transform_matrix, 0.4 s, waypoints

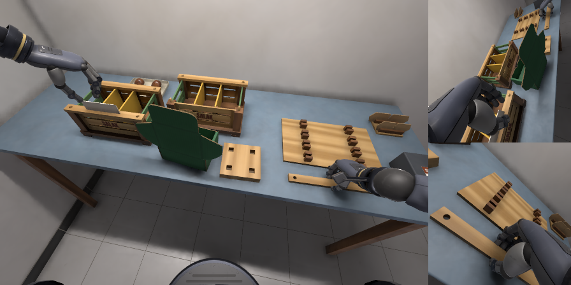R 420 -402 17, 0 0 -100, 99 -12 0, 25, tips 16 25 124, 21 65 125, 4 65 125, -12 64 122, -28 62 109. L 540 340 285, 0 0 -100, -54 84 0, 24, tips 15 -27 124, 21 -67 126, 4 -66 125, -12 -67 122, -27 -69 109. Base. Head 0 52. Camera 126 0 604, 62 0 -78, 0 -100 0
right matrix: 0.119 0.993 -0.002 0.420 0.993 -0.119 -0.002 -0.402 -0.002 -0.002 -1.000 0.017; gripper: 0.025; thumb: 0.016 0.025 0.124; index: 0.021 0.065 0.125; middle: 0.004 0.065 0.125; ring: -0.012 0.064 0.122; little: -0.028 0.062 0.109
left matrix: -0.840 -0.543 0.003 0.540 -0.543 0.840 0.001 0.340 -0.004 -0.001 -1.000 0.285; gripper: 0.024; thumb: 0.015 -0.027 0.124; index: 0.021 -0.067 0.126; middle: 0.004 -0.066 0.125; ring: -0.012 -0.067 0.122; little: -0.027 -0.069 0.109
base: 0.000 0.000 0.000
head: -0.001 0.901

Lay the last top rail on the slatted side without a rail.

right matrix: 0.122 0.993 0.000 0.425 0.993 -0.122 -0.003 -0.396 -0.003 0.000 -1.000 0.074; gripper: 0.010; thumb: 0.016 0.043 0.119; index: 0.020 0.055 0.122; middle: 0.004 0.062 0.124; ring: -0.012 0.061 0.121; little: -0.028 0.061 0.109
left matrix: -0.840 -0.543 0.003 0.541 -0.543 0.840 0.001 0.341 -0.004 -0.001 -1.000 0.285; middle: 0.004 -0.065 0.125; ring: -0.012 -0.068 0.122; little: -0.027 -0.070 0.109
head: 0.001 0.901
